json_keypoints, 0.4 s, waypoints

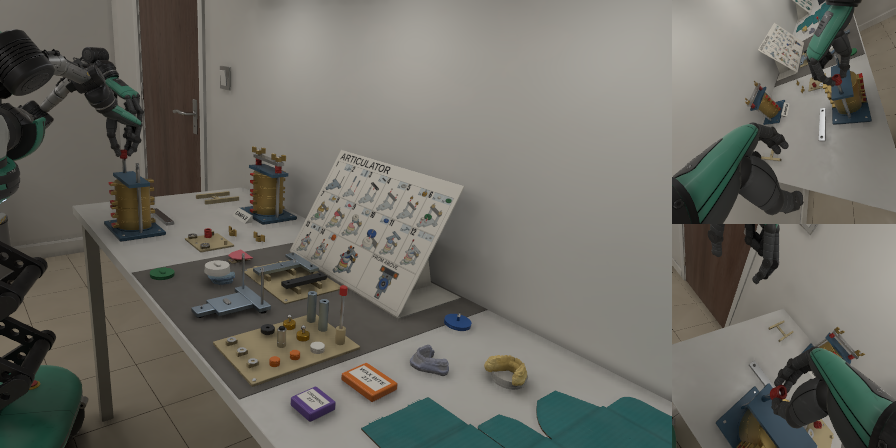R 401 114 214, -2 0 -100, 72 69 -1, 13, tips 15 30 124, 24 59 125, 7 59 125, -10 42 56, -22 42 51. L 369 350 263, 0 -1 -100, -86 52 0, 64, tips 15 -7 124, 24 -86 125, 6 -86 126, -10 -41 66, -21 -39 60. Base. Camera 650 -1449 513, 22 93 -31, 98 -21 6
{"right": {"points": [403.6, 113.6, 334.3, 388.8, 102.4, 214.6, 412.9, 125.6, 214.1], "thumb": [15.0, 30.3, 124.0], "index": [23.9, 59.1, 125.2], "middle": [6.7, 58.5, 125.4], "ring": [-10.2, 42.4, 55.7], "little": [-21.8, 41.6, 51.3]}, "left": {"points": [369.3, 350.8, 383.1, 333.4, 371.4, 263.0, 404.9, 328.2, 263.3], "thumb": [14.8, -7.4, 124.4], "index": [23.9, -85.8, 125.4], "middle": [6.3, -86.1, 125.6], "ring": [-9.6, -40.5, 66.3], "little": [-21.0, -39.0, 59.8]}, "base": [0.0, 0.0, 0.000]}

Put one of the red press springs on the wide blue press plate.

{"right": {"points": [405.4, 113.7, 309.2, 393.8, 106.5, 189.6, 408.4, 120.7, 189.0], "thumb": [16.0, 41.7, 121.6], "index": [22.8, 54.3, 123.7], "middle": [6.1, 52.9, 123.5], "ring": [-9.6, 41.3, 56.4], "little": [-21.3, 41.5, 51.3]}, "left": {"points": [369.7, 350.1, 383.5, 332.6, 370.9, 263.6, 405.5, 328.4, 263.4], "thumb": [14.9, -6.8, 124.4], "index": [23.8, -86.3, 125.4], "middle": [6.2, -86.4, 125.7], "ring": [-9.7, -40.6, 65.5], "little": [-21.6, -39.1, 59.3]}}
